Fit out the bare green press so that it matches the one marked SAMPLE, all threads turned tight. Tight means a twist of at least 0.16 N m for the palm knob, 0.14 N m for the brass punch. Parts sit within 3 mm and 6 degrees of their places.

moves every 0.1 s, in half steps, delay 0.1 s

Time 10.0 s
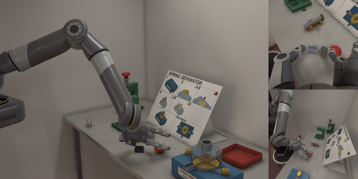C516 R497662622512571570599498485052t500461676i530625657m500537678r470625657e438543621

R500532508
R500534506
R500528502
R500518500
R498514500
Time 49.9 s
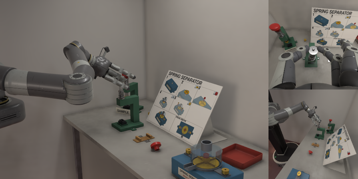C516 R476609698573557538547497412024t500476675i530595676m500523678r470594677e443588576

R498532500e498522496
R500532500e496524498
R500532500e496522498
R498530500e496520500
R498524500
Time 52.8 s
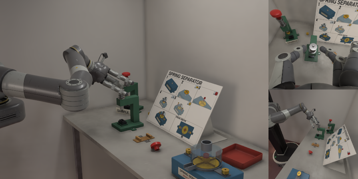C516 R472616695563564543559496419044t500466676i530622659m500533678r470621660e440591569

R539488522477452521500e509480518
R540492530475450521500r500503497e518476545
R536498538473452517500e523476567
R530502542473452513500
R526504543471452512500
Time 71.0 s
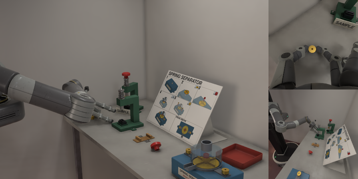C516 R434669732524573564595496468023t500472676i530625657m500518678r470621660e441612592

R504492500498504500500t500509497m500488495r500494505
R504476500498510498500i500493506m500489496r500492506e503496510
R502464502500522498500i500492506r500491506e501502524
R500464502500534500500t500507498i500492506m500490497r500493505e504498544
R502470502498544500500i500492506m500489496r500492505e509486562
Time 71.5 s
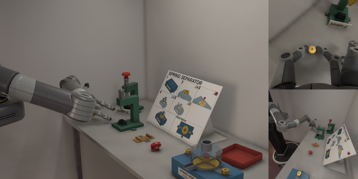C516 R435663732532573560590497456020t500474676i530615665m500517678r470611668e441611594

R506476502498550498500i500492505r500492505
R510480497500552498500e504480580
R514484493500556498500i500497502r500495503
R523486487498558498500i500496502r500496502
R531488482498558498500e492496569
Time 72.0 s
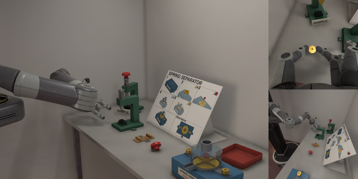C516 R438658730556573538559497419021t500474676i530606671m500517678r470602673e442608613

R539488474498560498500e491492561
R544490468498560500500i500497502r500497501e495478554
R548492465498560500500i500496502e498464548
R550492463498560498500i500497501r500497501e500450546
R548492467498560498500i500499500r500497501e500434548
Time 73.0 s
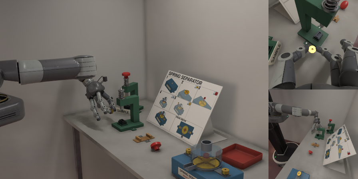C516 R461654713559573465452497412020t500474676i530596676m500517678r470595676e439581641

R537496472500544502500
R539498470500532502500
R533500470500520500500
R523500477500508500500e507506488
R513502485500502500500
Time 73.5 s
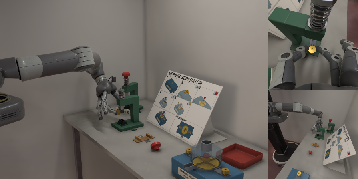C516 R470653705544573448426496432020t500474676i530596676m500517678r470595676e437573647

hold
hold
hold
hold
R502498498
R507498490
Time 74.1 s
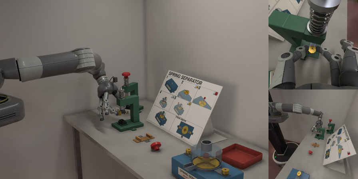C516 R472653704544573448426496433020t500474676i530596676m500517678r470595676e438574645

R513496481
R517494477
R515492479
R509490487
R504488496
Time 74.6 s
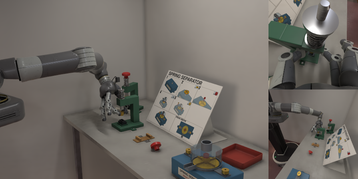C516 R475652699544573448426496433020t500474676i530596676m500517678r470595676e439573641

R500488500e500494500
R498488500e500496500
R500492500e500498500
hold
hold
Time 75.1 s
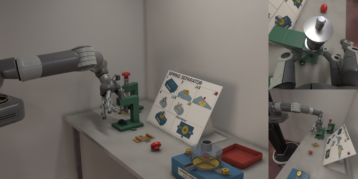C516 R475650698544573448426496433020t500474676i530596676m500517678r470595676e440571640

hold
hold
R498496500500490500500
R498496498500478500500
R498498496500462500500e519520449
R498500496500450500500
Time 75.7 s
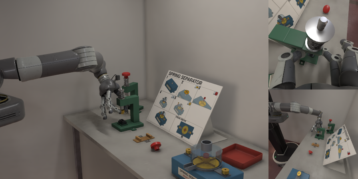C516 R475649698548573452432496427021t500474676i530596676m500517678r470595676e441572637

R498500494500444500500e526550415
R500500494500440500500
R500500494500440500500e513570397
R500500494500440500500
R502500496502440500500e496564390
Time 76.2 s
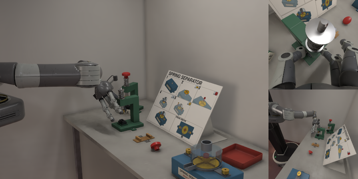C516 R476649698566573483480496402020t500474676i530596676m500517678r470595676e446586613

R502498496502440500500
R502498494500440500500e482544393
R502500494500438500500
R502500496502438500500
R504500496502440500500e471510401
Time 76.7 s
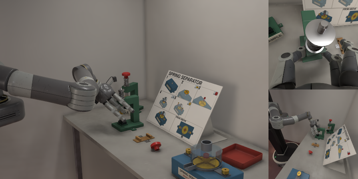C516 R476649697564574521536495407020t500474676i530596676m500517678r470595676e443599584

R504500498502442502500e469508411
R504498498502442502500e470504425
R504500498502444502500e477482437
R504500498502446502500e490438454
R504500498502450502500e498410470
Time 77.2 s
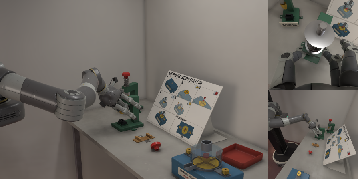C516 R477649697544573552580495440019t500474676i530596676m500517677r470595676e436598563

R504500498502456504500e501410484
R504500498500462504500e504426498
R506500500500464502500
R506498500500464502500
R504498500500466502500
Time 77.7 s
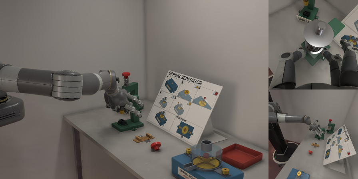C516 R477650697518573565597495478019t500474676i530596676m500516677r470595676e436580559

R504498500500476502500
R502500500500486500500
R500506500500494500500
R500508500
hold
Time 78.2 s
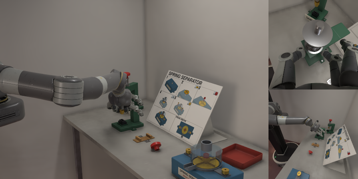C516 R477650697505573568600496497019t500474676i530596676m500516677r470595676e436585560

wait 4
R500500500500500500500
hold
hold
hold
R500504500t500505498i500499500m500494498
R500506498t500501500i500499500m500498500
R498504494500510500500t500499500i500501500m500501500
R494502492498520502500t500497500i500501500m500502500
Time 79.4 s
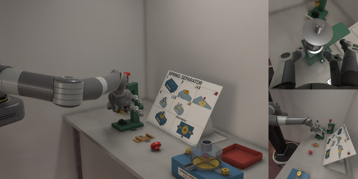C516 R477650697506573568600496496020t500473676i530595676m500516678r470595676e436585560

R492502492498528500500t500496500m500503500
R494500496500534500500t500496500m500503499e500452502
R492500500500536500500t500498500e500484500
R492500502500536500500t500501500e502508504
R496498502500536500500e504516508
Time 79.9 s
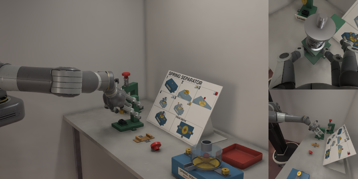C516 R476650696525573563594497467029t500469676i530596676m500522677r470595676e436576559

R496500502500538500500
R494500502500542498500i500502499m500501500r500502499
R494500504500546498500i500515492m500504501r500515492
R496500506498550500500i500517490m500505501r500517491e523520555
R496500506498556500500i500516490r500516490
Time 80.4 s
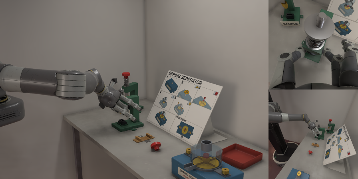C516 R475650696547573549574497433030t500471676i530604672m500524677r470603672e438580564

R496500506498558498500i500515489r500515489e529504589
R494498506498560498500i500512491r500513490
R496502508498562498500i500509493r500509493
R498502508498562498500r500505496e520480617
R498500508496560500500
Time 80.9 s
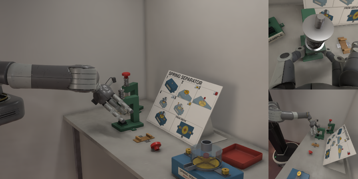C516 R475650697566573516526498404032t500471676i530623658m500527678r470623659e445581588

R498498506496560500500
R498498508496562500500e494460620
R498500508496562500500e486462617
R500500508496562500500e480462609
R502496508498560500500e475466599
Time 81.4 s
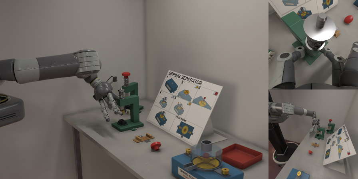C516 R475650698564573477469497405033t500471676i530624657m500527678r470624657e446572618

R500498506498558500500e472474588
R500498504498550502500
R502498506500538502500
R502498502500526500500
R500500500498516500500
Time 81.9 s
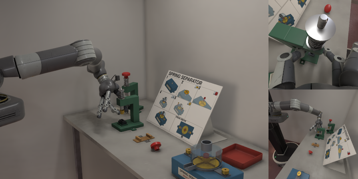C516 R475650699547573451430497429033t500471676i530624657m500527678r470624657e439565640

hold
R500500500500502500500
hold
hold
R500500500500498500500t500505500m500495500
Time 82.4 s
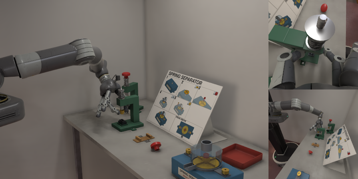C516 R475650699544573448426496433033t500471676i530624657m500527678r470624657e437565643

hold
Rt500505500m500495500
Rt500505500m500495500
R500500500500490500500t500499500m500495500e507508486
R498500498500478500500t500502499m500498499e514508467
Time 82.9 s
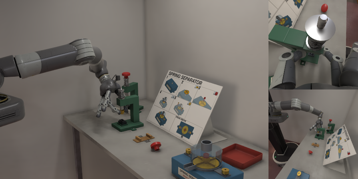C516 R475650699545573448427496431023t500476676i530624657m500522678r470624657e438565643

R496500494500464500500t500504498i500498502m500494497r500497503
R498500494500450500500t500508497i500493506m500490496r500493506e526516431
R498502494500442500500t500508498r500493506
R498500492500440500500i500492507r500492506e525530407
R498500492500440500500i500492506r500492506e521540401
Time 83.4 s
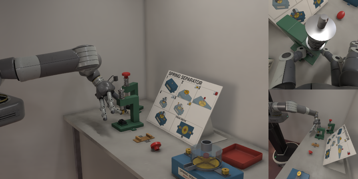C516 R475650698562573472463496407020t500477675i530618662m500520677r470618663e443569627

R500502492502440502500t500507498i500492506m500491497r500492506e516546393
R500502492502440502500i500494504r500492505e508546389
R502502492502440500500i500498501m500490497r500492505
R502502492500440500500r500492505
R502502494500440500500r500492504e484538387
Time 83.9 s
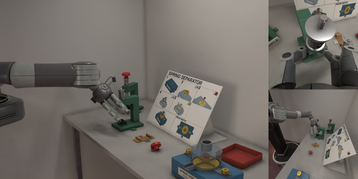C516 R475650697567573511520496402020t500477676i530605672m500519677r470606671e447580598

R504502494502438500500
R504502494502438502500e470520391
R504502494502440502500i500505497r500495502
R506502494502444502500e470500421
R506502496502448502500
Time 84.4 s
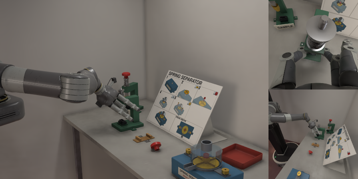C516 R475650697551573545570496429020t500477676i530604673m500520678r470597675e441585570

R506502496502452502500
R504502496500456502500
R506502498500460502500
R506502498502464502500
R506500498502466502500
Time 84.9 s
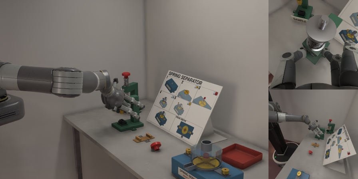C516 R476650696527573562593496464020t500477676i530608670m500520678r470595676e436577560

R506500500500466500500e498518496
R506500500500464500500
R506500500500468502500
R504500502500478502500
R502500500500488500500
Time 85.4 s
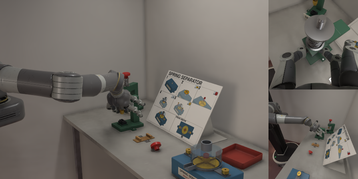C516 R477650696507573568600496494019t500477676i530608670m500519677r470595676e436581559

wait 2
Rm500492497
Rt500503499m500496499
R500500500500510500500t500499500m500501500
R498500500500522500500t500498500m500502500e500468498
R496502500500528500500t500497500m500503500
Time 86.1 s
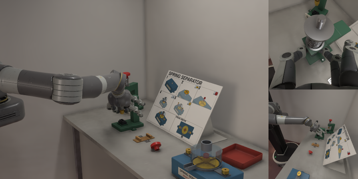C516 R477650696506573568600496494021t500476676i530608670m500519678r470595676e436582559

R496502500500530500500t500496500m500504500e503434512
R496500500500530500500t500496500i500506496m500505500r500511494
R494500500500530500500i500511491r500517491e503452518
R494500502500532500500t500499500m500503500r500517490
R496500502498534500500i500506495r500515490
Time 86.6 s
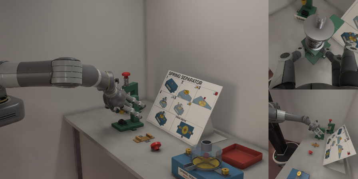C516 R476650696525573564594497467031t500471676i530611668m500525678r470604672e436567562

R498500502500536500500i500506495r500513490e509530512
R496500504500540500500i500513489r500510492e513538521
R494500504500546500500r500507494
R496500504500552500500r500504497e521522553
R496500506498558498500i500505496e528510575
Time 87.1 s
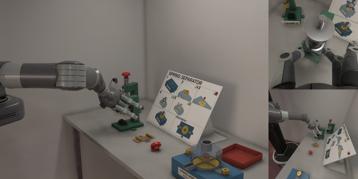C516 R476650696546573550576497435033t500471676i530620661m500527678r470622659e439573567

R494500506498562498500i500504497
R494500508498562498500i500502498e526486611
R496504506498562500500e520490613
R498500506496562500500
R498500506496562500500i500502498
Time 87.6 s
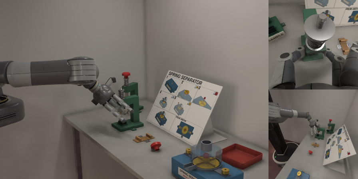C516 R475650697566573518529498404033t500471676i530624658m500527678r470625657e446573591

R498502508496562500500e494468622
R498502506496562500500e488474615
R498500506498562502500
R500498506498562502500e475472603
R500500506496560500500
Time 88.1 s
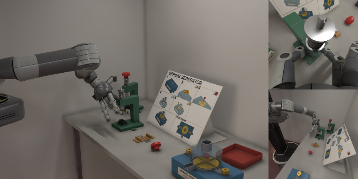C516 R475650698565573479471498404033t500471676i530623659m500527678r470625657e444565621

R500500506498554500500e472490584
R500498506498546502500
R502500502498536502500
R502500502500524500500
R500500502500514500500
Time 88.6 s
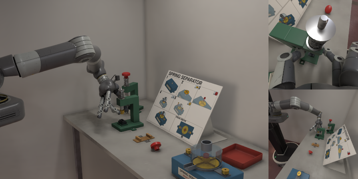C516 R475650699548573451431497428033t500471676i530623659m500527678r470625657e437562642

hold
hold
Rt500504500i500502498m500498501
Rt500505500m500496501
Rt500505500m500495500
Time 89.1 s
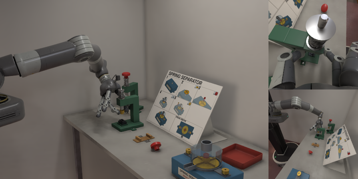C516 R475650699544573448426497432031t500472676i530622659m500526678r470625657e436562645

R500500498500498500500t500505500m500494500
R500500498500490500500t500505500m500494500e509506482
R498500498500478500500t500505500m500494500
R498500496500464500500t500502499m500496498
R498500494500450500500t500505498i500500499m500492497r500496504e526504431
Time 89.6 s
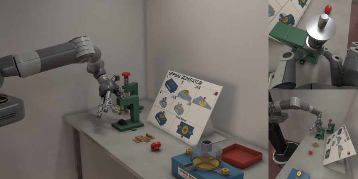C516 R475650699550573454435496424021t500477677i530622660m500521679r470625657e438562641

R498502492500442502500t500507497i500496503m500488495r500493506
R498500492500440502500t500508497i500493506r500493506e529524404
R498500492500440500500i500493505r500492506e525528399
R500500492502440500500i500495503r500492506e519532395
R500500492502440500500i500496503r500492506e512534389
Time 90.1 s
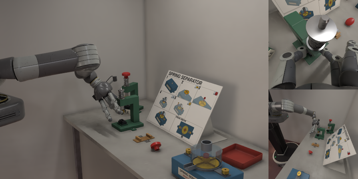C516 R475650698567573487485496401019t500477676i530612667m500520678r470616664e445566618

R500500492502440500500i500493504r500492505e506538382
R502500492500440500500i500493504r500492505e498536380
R502500492500438500500i500496502r500493504e488532382
R504500492502438500500i500495502r500493504e480522383
R504500492502440502500i500495503r500494503e474514391
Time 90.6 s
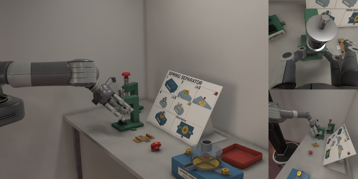C516 R475650697563573526542495409019t500477676i530604672m500520678r470604672e445575588

R504502494502442502500e473510405
R506500494502442502500i500495502r500496502
R506502494502446502500i500498501r500496502e475486441
R506502496502450500500
R506500496502454502500i500497501e485444477
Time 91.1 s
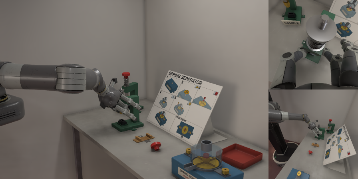C516 R476650697541573554582496444019t500478676i530598675m500520678r470597676e439575565

R506500496500462502500i500498501r500498500
R504500496500470502500
R506500498500472502500i500499500r500499500e498478504
R508500498500472500500e500516494
R508500498500470500500e499554482
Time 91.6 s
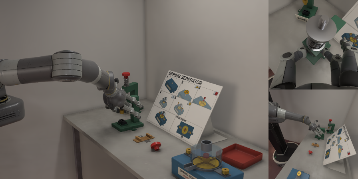C516 R476650696520573565597496474019t500478676i530595676m500520678r470595676e437564563

R508500498500468502500
R506500500502474502500
R504500500502482502500
hold
R502500500500498500500
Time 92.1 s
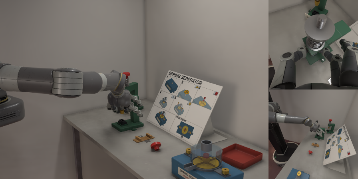C516 R477650696505573568600496497019t500477676i530594676m500520678r470595676e436577560

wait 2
Rt500504499m500494498
Rt500501500m500499500
R500500500498510500500t500499500m500501500
R498500500498520500500t500498500m500503500
R496500500500526500500t500497500m500504500
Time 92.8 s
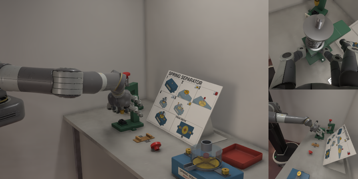C516 R477650696507573568600496494022t500476676i530594676m500520678r470595676e437576560

R496502500500528500500t500495500i500507497m500506500r500507497
R496500500500528500500t500495499i500518490r500516491e499444516
R494500500500528500500t500497499i500520489r500517491e500486506
R494500500500530500500t500499500i500518488r500516490
R498500502500532500500i500513490r500514490e506532502
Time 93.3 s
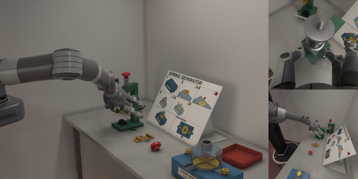C516 R476650696524573564595497469033t500470676i530610669m500527678r470608669e437562564

R496500504500534500500i500509492r500512491
R496500502500538500500
R496498504500544500500i500503497r500504496e516534529
R496500504500550500500i500502499
R496502506498556498500r500501499e526518569
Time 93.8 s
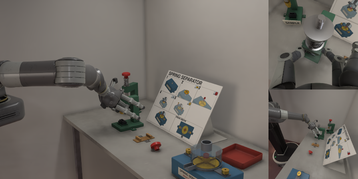C516 R476650696544573552578497438034t500470676i530623658m500527678r470623658e439571566

R496500506498560498500
R494500506498562498500e527492601
R496500506498562498500
R496504506498562500500
R498502506496562500500e506478620
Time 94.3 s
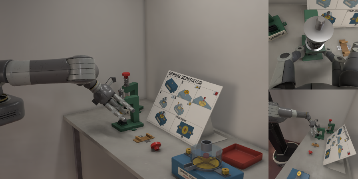C516 R475650697565573521534498406034t500470676i530625657m500527678r470625657e445571589

R498500506496562500500
R498500506496562500500
R500500508496562500500e482470617
R500500508498562502500e477478605
R500500506498560502500e473480598
